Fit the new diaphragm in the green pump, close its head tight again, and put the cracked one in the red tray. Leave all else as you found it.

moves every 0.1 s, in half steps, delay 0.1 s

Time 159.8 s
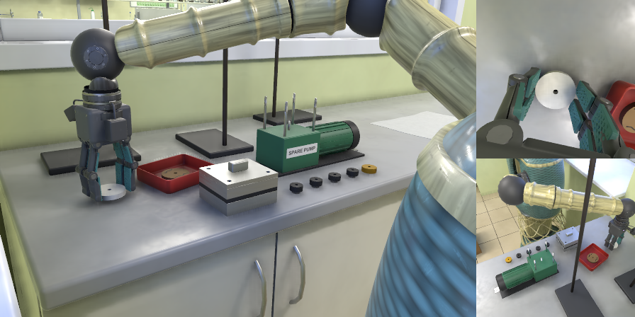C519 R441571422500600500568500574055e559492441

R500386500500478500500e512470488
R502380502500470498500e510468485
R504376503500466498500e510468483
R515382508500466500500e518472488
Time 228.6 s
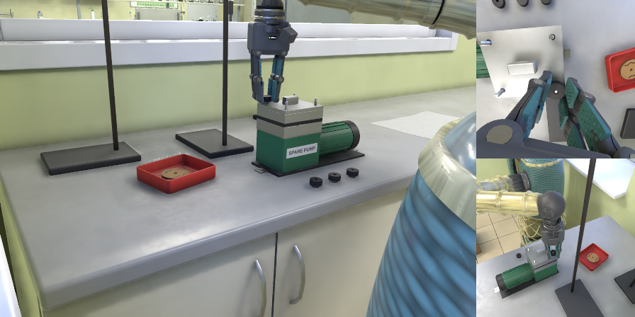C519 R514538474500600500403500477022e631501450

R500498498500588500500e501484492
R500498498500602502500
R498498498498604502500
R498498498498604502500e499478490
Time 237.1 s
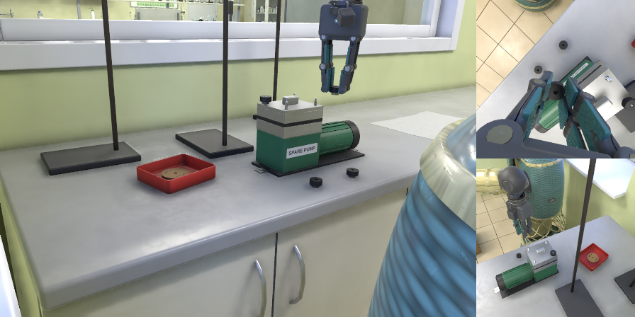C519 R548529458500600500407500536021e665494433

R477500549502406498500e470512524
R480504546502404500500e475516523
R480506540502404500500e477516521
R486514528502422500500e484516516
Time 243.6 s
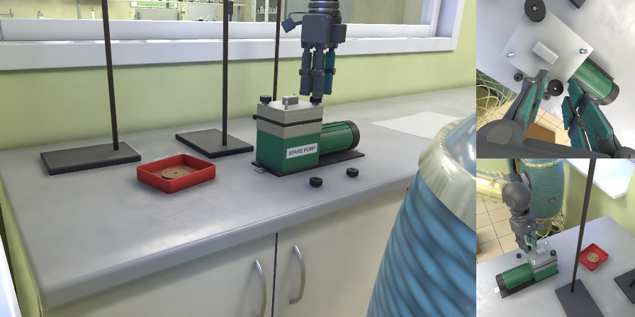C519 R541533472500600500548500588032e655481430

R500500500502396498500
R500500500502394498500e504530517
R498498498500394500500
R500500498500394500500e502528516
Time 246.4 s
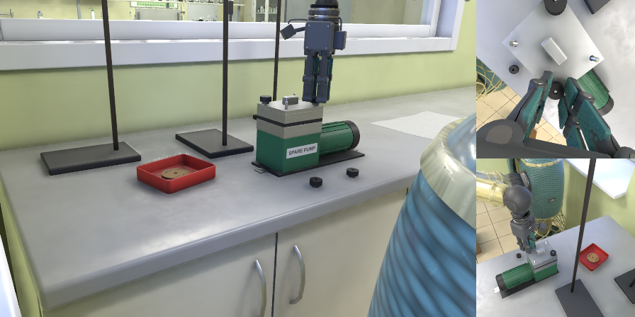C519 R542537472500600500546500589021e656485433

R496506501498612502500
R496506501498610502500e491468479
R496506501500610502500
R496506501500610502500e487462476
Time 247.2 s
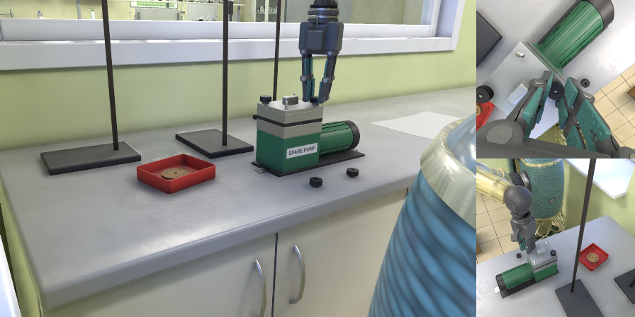C519 R542537472501600500585500448021e650468422

R496508499500618502500e469450461
R496508499500620502500e462446454
R496508499500600502511e465452459
R496508499500554500500e479474479
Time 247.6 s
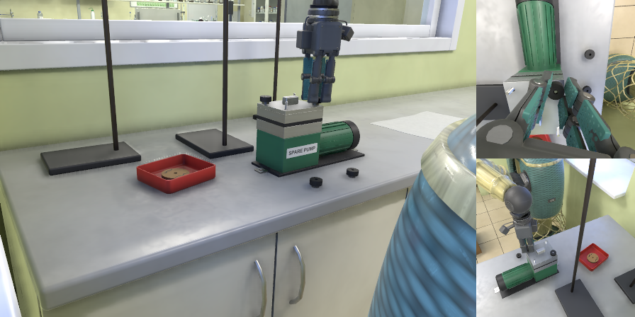C519 R542537472500600500517500402021e644457413

R498504502e493492493
Re500498498
R502490498500486500500
R500478498500458500500e522518513
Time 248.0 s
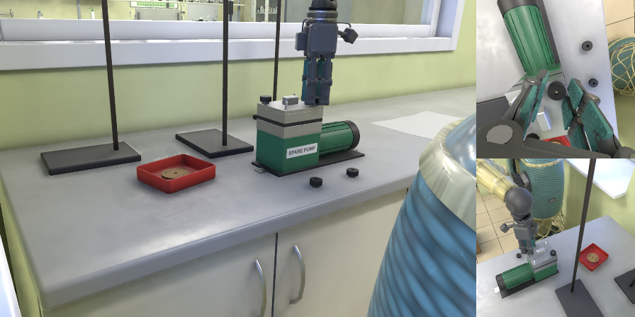C519 R541537472500600500504500400032e641454410

R500474500500428500500e533534527
R500484502500402500500e533546537
R498496502500388500500e532554543
R498500500500388500500e528554542
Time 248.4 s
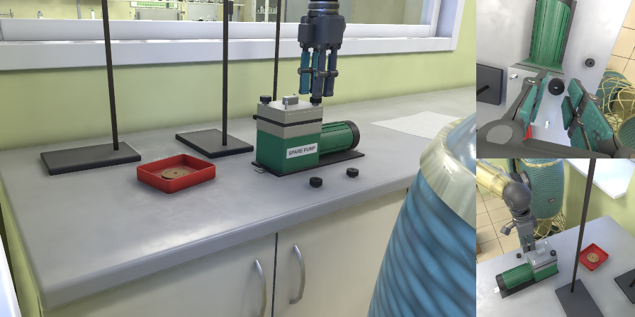C519 R541533472500600500559500420032e646460415

R500500498502388500500
R500500498502390500500e521548535
R498498498500390498500
R500500502500388498500e512546532
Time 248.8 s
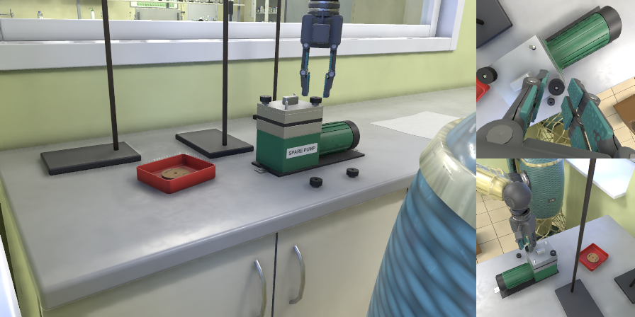C519 R541533472500600500600500490032e652471423

R500500500500390500500
R500500498500392500500e511540526
R498500498502392498500
R498500500502394498500e507536523
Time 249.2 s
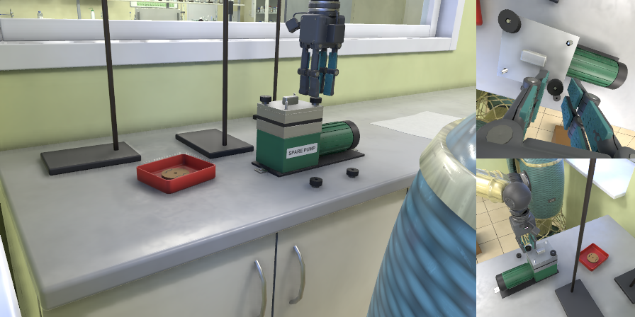C519 R542533472500600500575500567032e655480429

R500498500500394500500
R500500500500396500500
R500500500500396498500e504530517
R498498498502394498500
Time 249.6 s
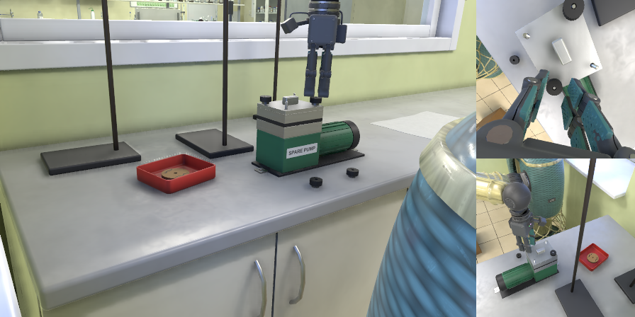C519 R542533472500600500505500600032e656486433

R498500498500394500500e502528516
R500500498500396500500
R500500500502396498500e502526514
R500500498502394498500
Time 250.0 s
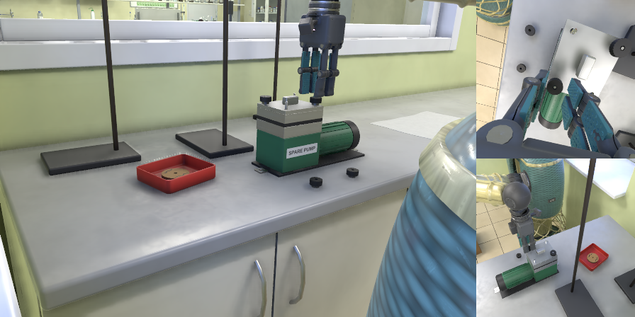C519 R542533472500600500433500574032e657492437

R498500500500392498500
R500502500500396498500e500524512
R500512498500406500500
R500526498500422500468
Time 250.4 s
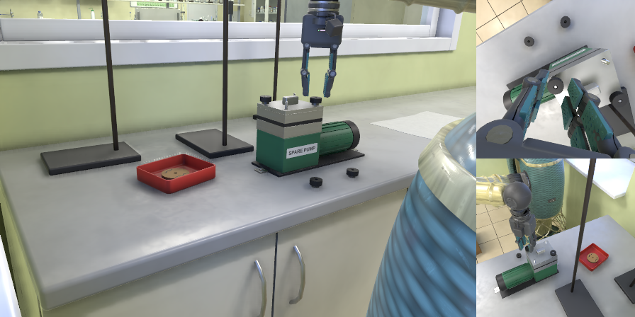C519 R542534472500600500400500504032e656497440

R498522500500454500500
R496508497500482500500
hold
R500498498
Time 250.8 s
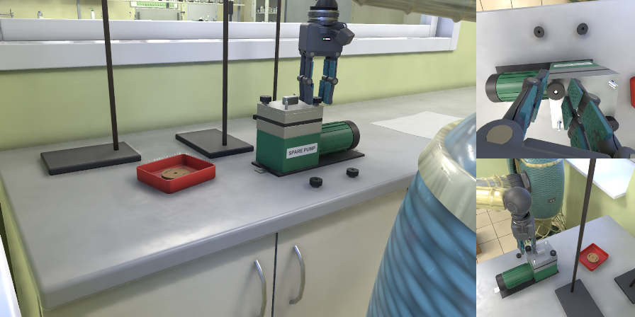C519 R541538472500600500403500475032e657501441

hold
hold
hold
hold
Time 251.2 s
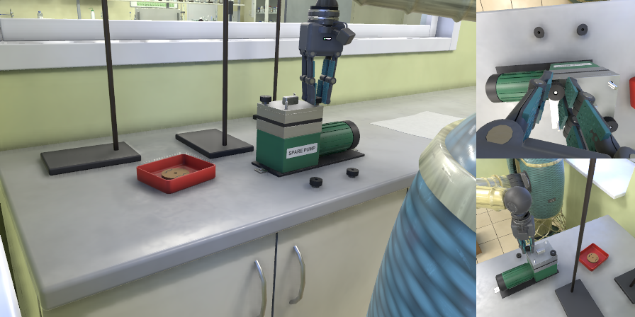C519 R542537472500600500403500475021e657501441

hold
R500500500500544500500e500496498
R500500500500588500500
R498500500500604500500e501482492
R498500500500604502500
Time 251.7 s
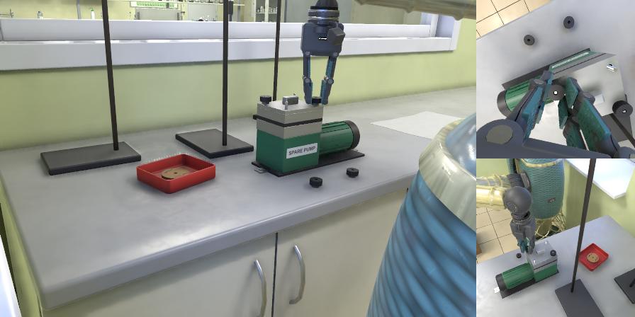C519 R542537472500600500401500516021e657499440

R498500500500604502500
R498500500500604502500e500480488
R498500500500604502500
R498500500500604502500e500480488
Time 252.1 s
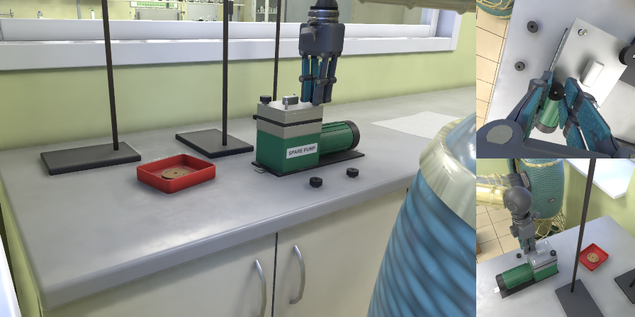C519 R542537472500600500441500581021e657494438

R498500500500604502500
R498500502500606502500e498476488
R498500502500608502500
R498500502500608502500e498474484
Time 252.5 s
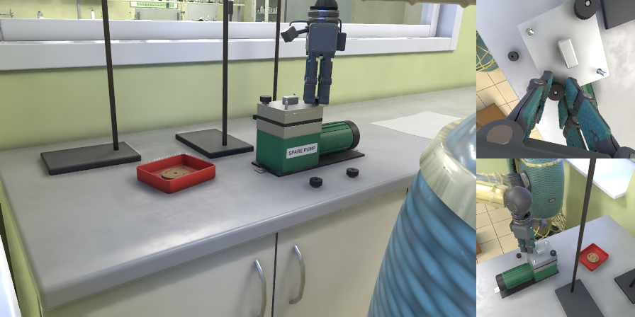C519 R542537472501600500516500599021e656489435

R498500502500610502500
R498500502500610502500e495470481
R498500502500608502500
R496500501500608502500e493466479
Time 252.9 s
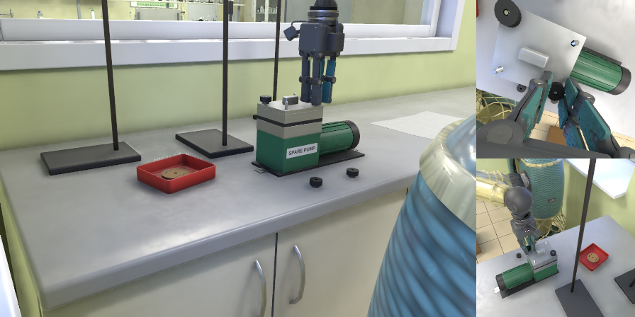C519 R542537472501600500583499556021e655483431

R496500499500610502500
R496502499500608502500e491462475
R496502499500608502500
R496502499500610502500e486458470
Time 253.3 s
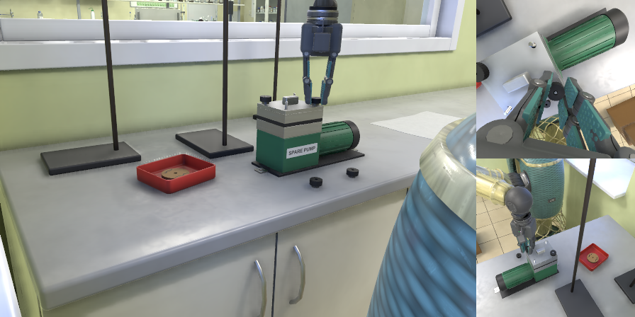C519 R542537472501600500598499479020e653474426

R496502499500612502500
R496502499500612502500e479454465
R496502499500612502500
R496502499500612502511e470446457
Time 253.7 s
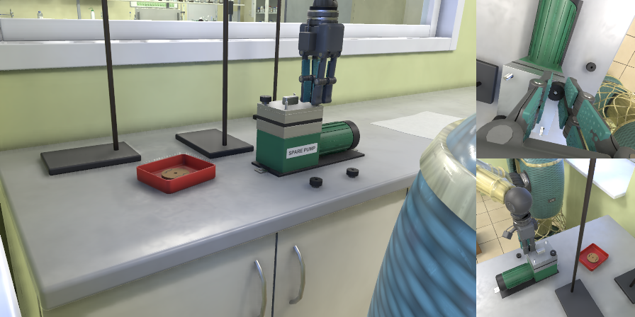C519 R542537472501600499550499413021e648464419

R496502499502586500500
R496502499502540500500
hold
R502498500
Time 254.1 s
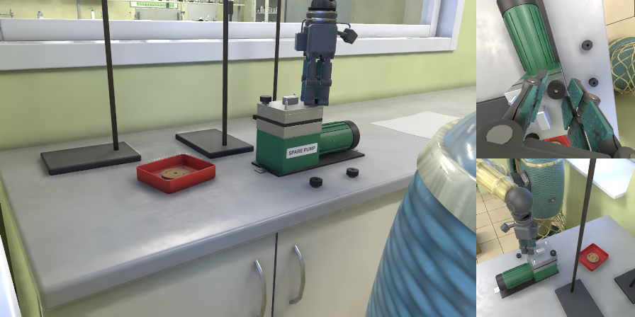C519 R541538472500600500502500400032e643455412

R500490500500480500500e512514512
R498474500500450500500e521526521
R500474500500420500500e526538530
R500488500500398500500e529548536
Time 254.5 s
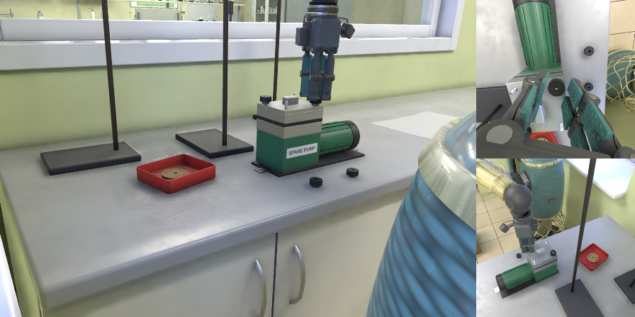C519 R541534472500600500527500404032e645458414

R500498500500388498500e527554540
R500500500500388498500
R500500500500388500500e521548535
R498498498502388500500e519548535
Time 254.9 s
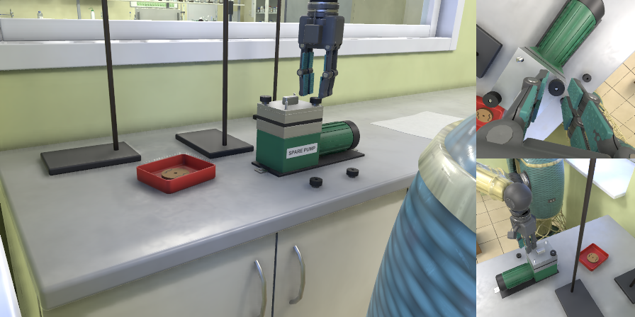C519 R541534472500600500589500455032e651468421

R500500500502390500500
R500500500500390500500e510542528
R498500498500390498500
R500500500502392498500e507538525
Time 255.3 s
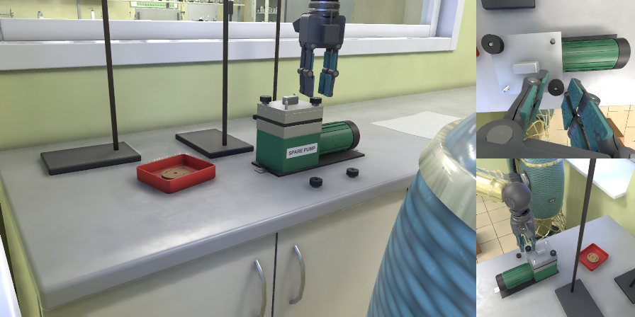C519 R541534472500600500593500536032e654478428

R500500500500394498500
R500500500500394500500e505534521
R498500498500396500500
R500500498502396498500e503530519
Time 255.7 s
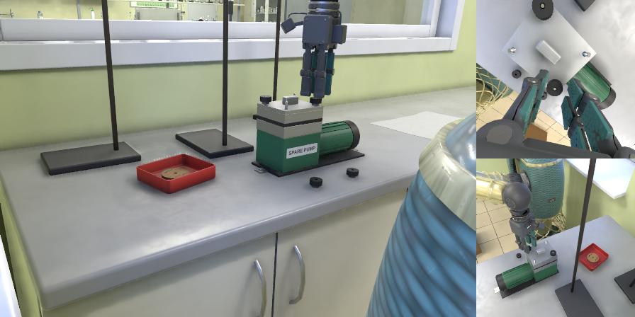C519 R541534472500600500539500592032e656485433

R498498498502394498500
R498500500500394500500e502528516
R500500500500396500500
R500500500500396498500e502526514
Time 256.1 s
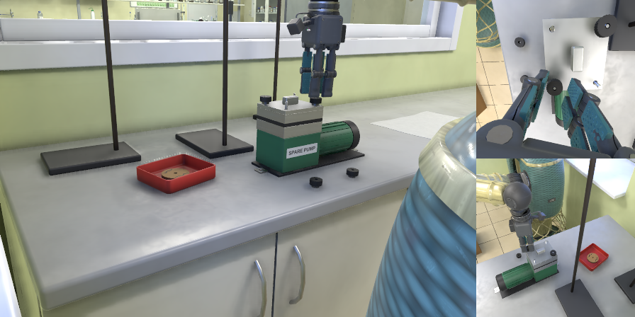C519 R541534472500600500462500592032e656491436

R500498498502394498500
R498500498502394500500
R500500498500394500500e500524512
R500502500500398498500
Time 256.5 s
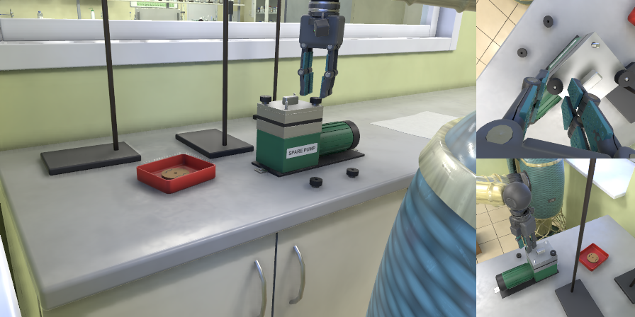C519 R542534472500600500408499538032e657496439

R500516500500408498500
R498526498500428500468e503526510
R498518498500458500500e503522508
R500508500
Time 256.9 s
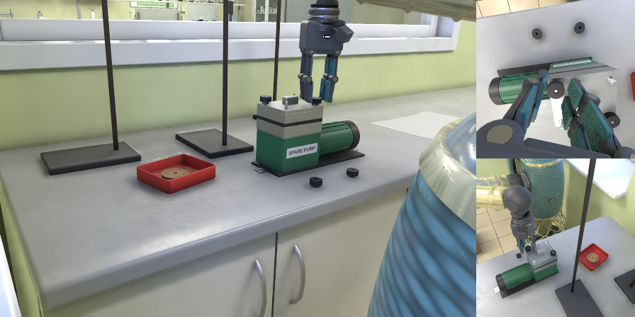C519 R542537472500600500403500478027e657501441

hold
R500500500502510500500
R500500500500548500500
R500500500500586500500
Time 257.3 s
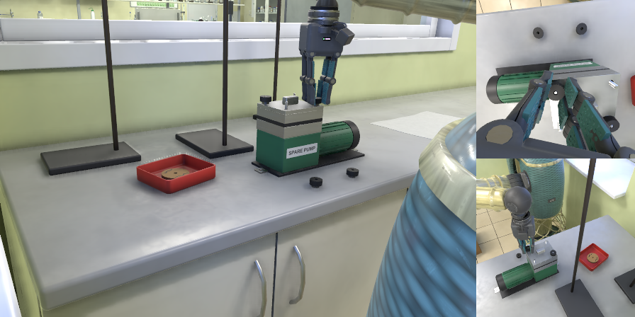C519 R542538472500600500402500482021e657502442

R498500500500602502500e499482492
R498500500500606502500
R498500500500604502500
R498500500500604502500e501482490
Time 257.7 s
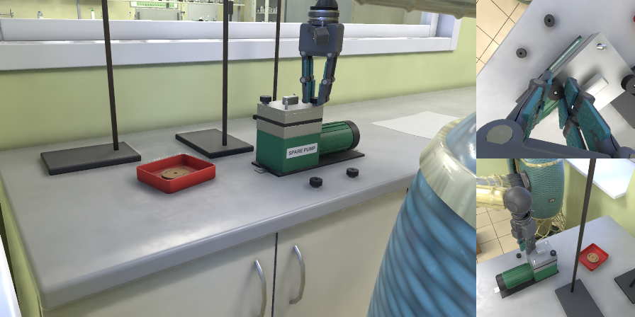C519 R542538472500600500416500554021e657498440

R498500502500604502500
R498500502500606502500
R498500502500604502500e500480488
R498500502500604502500
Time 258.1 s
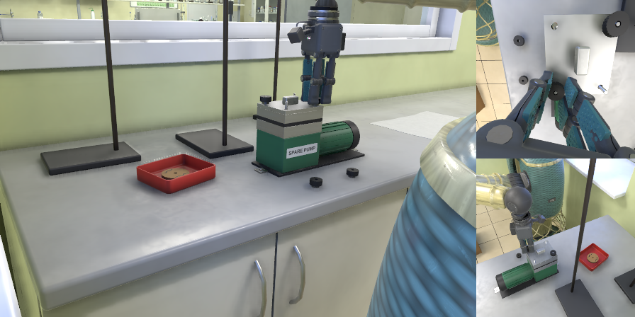C519 R542538472500600500478500598021e657493437

R498500500500604502500
R498500500500604502500e498476486
R498500500500608502500
R498500502500608502500e496472483
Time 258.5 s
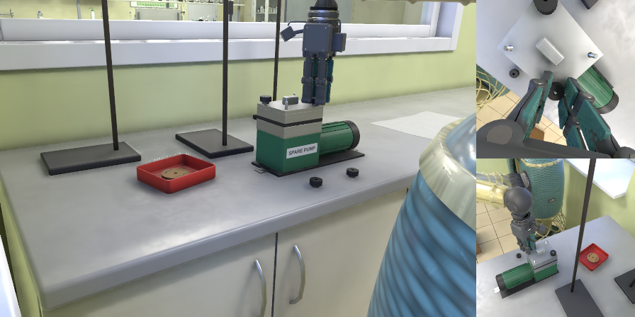C519 R542538472501600500554500584021e656487434

R496500499500608502500
R496500499500608502500e495468481
R496502499500608502500
R496502499500608502500e493466477
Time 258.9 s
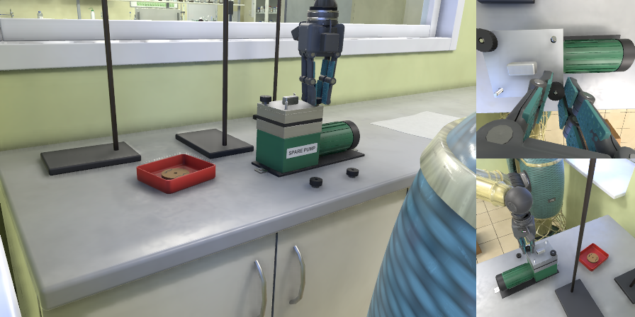C519 R542538472501600500598499519020e655480430

R496502499500608502500
R496502499500610502500e488460472
R496502499500610502500
R496502499500612502500e482454467
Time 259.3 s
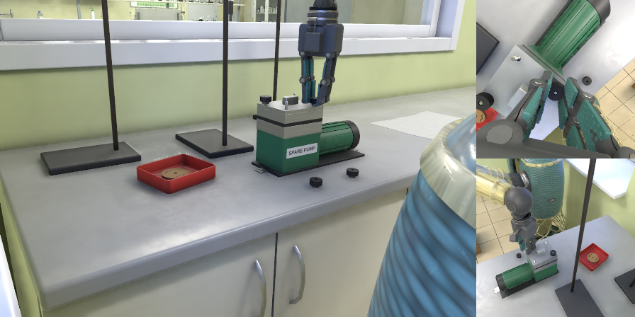C519 R542538472501600500581499442021e652472424

R496502499500614502500
R496502499500614502500e471448460
R496502499500604500500e469452461
R496502499500586500500
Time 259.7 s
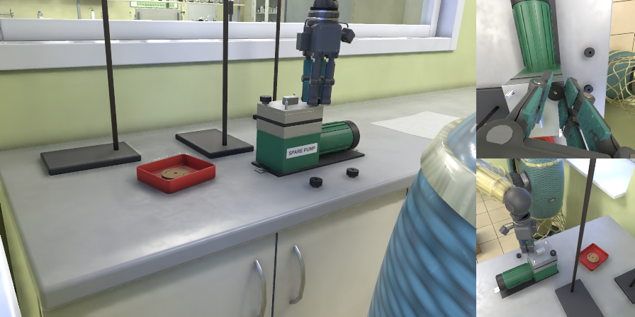C519 R542538472500600500512500401021e647461417

R496502499500576500500e470462468
R496502499500568500500e463456463
R496502499500544500500
hold
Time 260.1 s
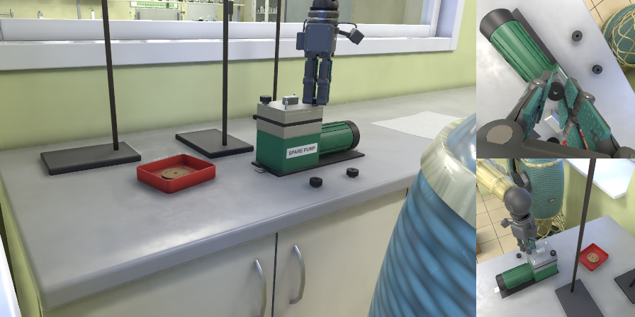C519 R542538472500600500464500407021e641453409

hold
R496502499500506502511
hold
hold
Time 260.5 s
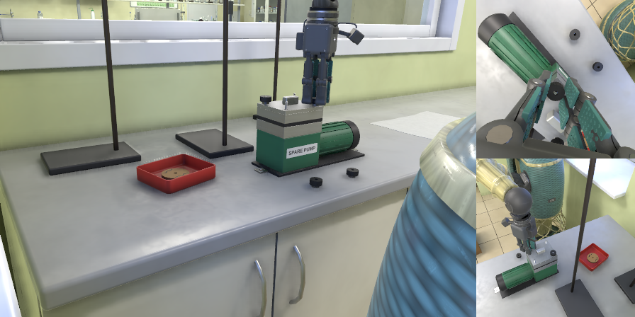C519 R541538472500600500461500408032e639451408

hold
R500496498
R500480498
R500462498502494500500
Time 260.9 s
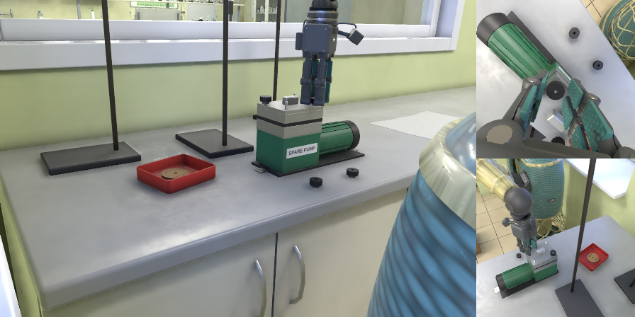C519 R541537472500600500460499409032e639451408

R497456490502456498500
R497460477500414498500e537530521
R498476457500396500500e554544530
R499488437500392500506e557544524
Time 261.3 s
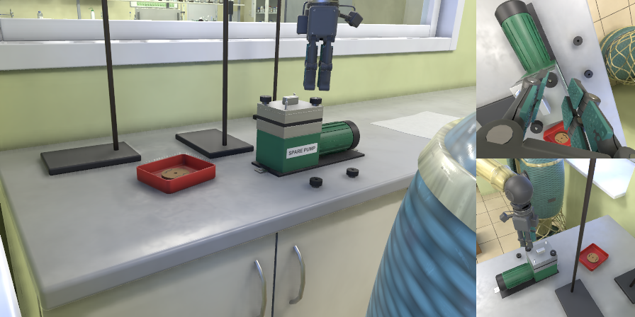C519 R541529469500600500501500400032e643452408

R497492421500394500500e550542521
R495498419500394500500e543542522
R497514423500392498500e537546527
R497530433500392498500e529550536
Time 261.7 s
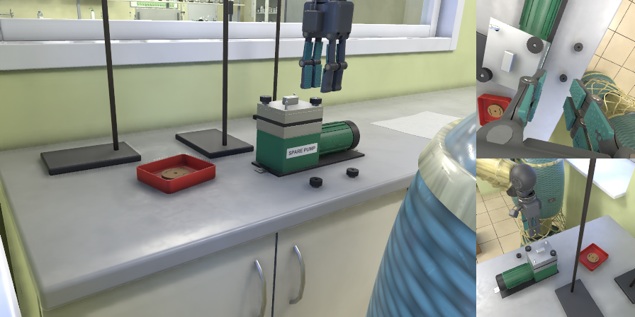C519 R541528452500600501573501432038e654462413

R497552451498394500500e522556543
R498570469498394500500e515562551
R500580486500392500500e511566552
R499580494500396500500e508564547
